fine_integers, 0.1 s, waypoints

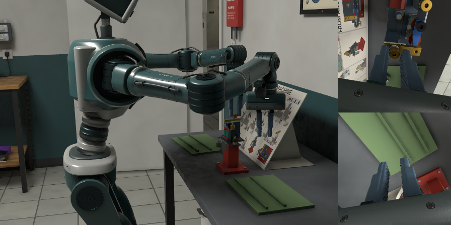R 469 -287 1039, 0 -1 -100, -95 32 0, 18. L 467 -28 1043, -1 -1 -100, -100 10 0, 18. Base. Camera -25 -1442 1379, 17 96 -22, 98 -18 -3
46924,-28697,103857,18309,-25415,144,1822,46687,-2847,104342,21040,-23177,65,1773,0,0,0

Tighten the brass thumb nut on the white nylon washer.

46946,-28629,103910,18193,-25506,160,1822,46683,-2864,104370,20954,-23301,97,1773,39,-21,0
